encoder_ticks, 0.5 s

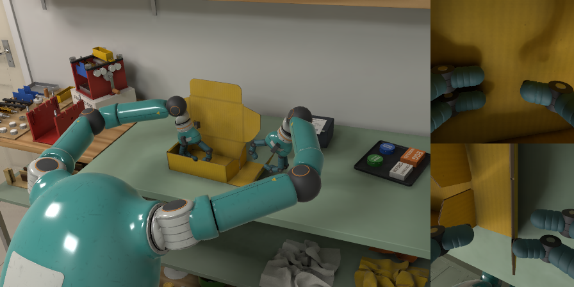R joints 113 78 -71 80 -52 81 -65, 584 -218 67, -3 55 -83, 4 -83 -55, 39, tips 0 -33 130, 12 31 130, -12 15 124. L joints 116 50 -68 87 -87 81 -23, 588 32 9, 12 -24 -96, 5 -97 25, 28, tips 0 24 129, 12 -23 131, -12 -21 130. Torso joints 330. Base. Camera -652 -838 942, 73 47 -49, 51 -86 -7
3335,2931,1242,2955,1454,2966,1313,39,0,-33,130,12,31,130,-12,15,124,3366,2617,1273,3039,1058,2966,1784,28,0,24,129,12,-23,131,-12,-21,130,330,0,0,2048

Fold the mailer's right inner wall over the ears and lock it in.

3331,2925,1241,2953,1456,2961,1312,52,0,-32,129,12,30,131,-12,42,136,3348,2618,1269,3046,1049,2945,1785,37,0,24,129,12,-23,131,-12,-38,139,330,0,0,2048
